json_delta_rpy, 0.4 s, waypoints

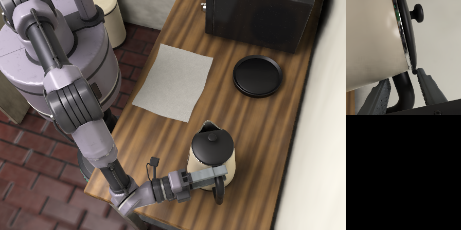R 574 288 179, 19 98 0, 0 0 100, 46. Camera 814 102 1100, -45 14 -88, 42 90 -7

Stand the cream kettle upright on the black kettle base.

{"arm": {"position": {"x": 0.1, "y": -0.6, "z": 0.1}, "rotation": {"roll": 0.0, "pitch": 0.0, "yaw": -0.1}, "grip": 0.00}}
